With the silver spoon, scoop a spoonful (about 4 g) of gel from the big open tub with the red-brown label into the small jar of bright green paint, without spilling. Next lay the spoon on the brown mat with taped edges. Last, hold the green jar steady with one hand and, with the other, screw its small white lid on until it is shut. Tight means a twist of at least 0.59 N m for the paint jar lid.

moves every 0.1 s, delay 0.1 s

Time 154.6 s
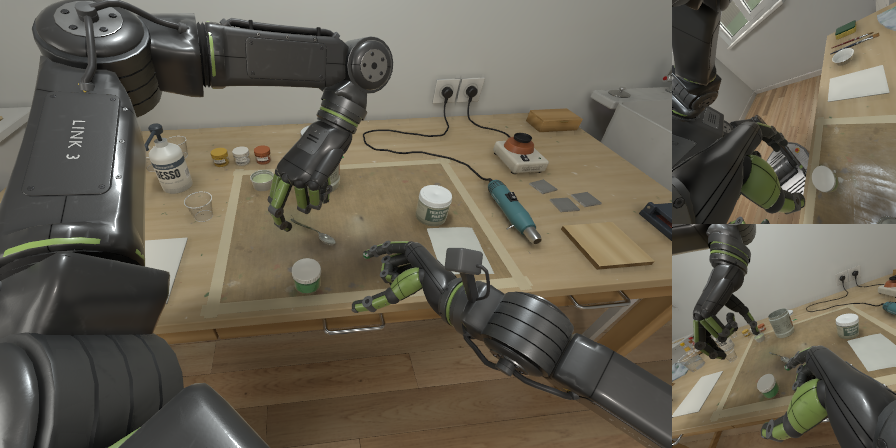C542 R511599327418554520522497597057t515498624i515595625m506543574r490540566l478539560e601584243 L486583351500600499571500571071t515496625i523410626m506410625r490460566l479461559e441525337

hold
hold
hold
hold
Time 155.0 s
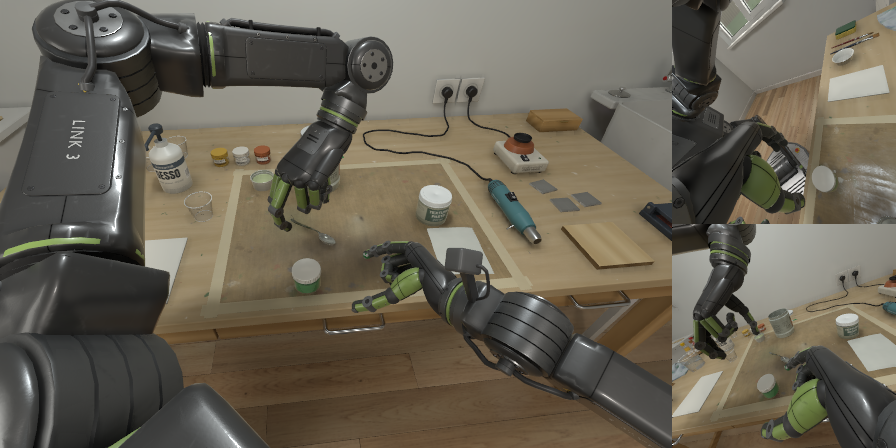C542 R511599327418554520522497597057t515498624i515595625m506543574r490540566l478539560e601584243 L486583351500600499571500571071t515496625i523410626m506410625r490460566l479461559e441525337

done
